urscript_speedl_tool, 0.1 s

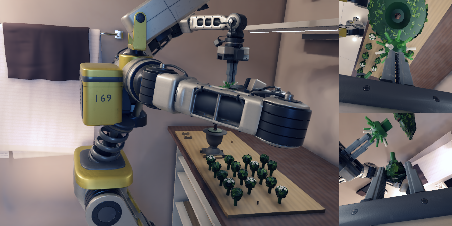R 223 166 974, -40 6 91, -31 93 -20, 34. L 241 133 1101, 0 100 0, 92 0 39, 4. Base. Camera 1255, 1 25 97, 100 -6 0

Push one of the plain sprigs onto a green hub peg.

speedl(in_tool([0.054, -0.045, 0.114, 0.00, 0.00, 0.00]), a=5) # right
rq_move(180) # right
speedl(in_tool([0.000, 0.000, 0.000, 0.00, 0.00, 0.00]), a=5) # left
rq_move(255) # left
set_base([0.000, 0.000, 0.00])
